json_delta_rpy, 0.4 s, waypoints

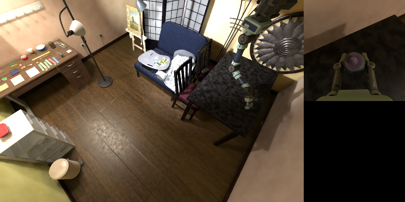R -27 -539 850, -3 -70 -71, -100 5 0, 40. Base. Camera -1416 -687 2246, 21 47 -86, 90 -44 -1

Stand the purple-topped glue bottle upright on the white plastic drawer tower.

{"arm": {"position": {"x": 0.9, "y": 20.7, "z": 1.2}, "rotation": {"roll": -0.2, "pitch": 0.0, "yaw": 0.0}, "grip": 0.35}}
